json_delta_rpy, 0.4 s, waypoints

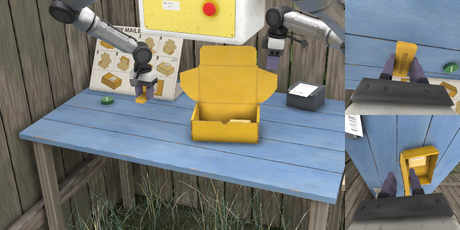R 430 -73 243, -3 10 -99, -95 -31 0, 32. L 298 393 98, 1 0 -100, -2 100 0, 35. Base. Camera -1207 -564 871, 79 44 -44, 47 -88 -5

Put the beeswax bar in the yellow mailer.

{"right": {"position": {"x": 0.1, "y": -0.1, "z": 0.8}, "rotation": {"roll": 0.1, "pitch": -0.2, "yaw": 0.0}}, "left": {"position": {"x": -60.9, "y": -77.4, "z": 20.0}, "rotation": {"roll": 0.3, "pitch": 0.4, "yaw": -39.4}, "grip": 0.33}}
